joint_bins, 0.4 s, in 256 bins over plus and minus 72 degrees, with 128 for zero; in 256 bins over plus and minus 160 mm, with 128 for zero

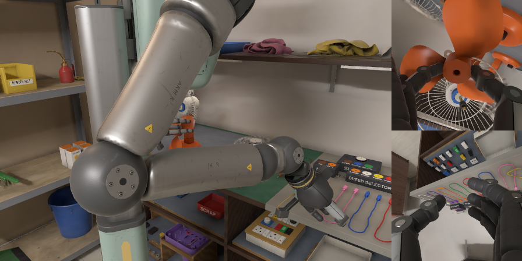R joints -47 23 0 135 -2 -48 -66, 350 -279 947, 64 0 -77, 0 100 0, 29, tips 0 -24 145, 23 23 147, 0 22 147, -23 23 147. L joints -57 54 -40 109 83 -7 -10, 184 484 944, 82 45 -36, -57 70 -43, 32, tips 0 26 144, 23 -89 140, 0 -24 146, -23 -78 145. Torso joints 910. Base. Camera -153 -753 1369, 31 90 -31, 94 -34 -2

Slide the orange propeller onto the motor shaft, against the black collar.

128 128 128 128 128 128 128 60 128 128 128 128 128 128 128 128 128 128 128 128 116 110 160 112 127 160 171 35 128 128 128 128 128 128 128 128 128 128 128 128 128 128 128 128
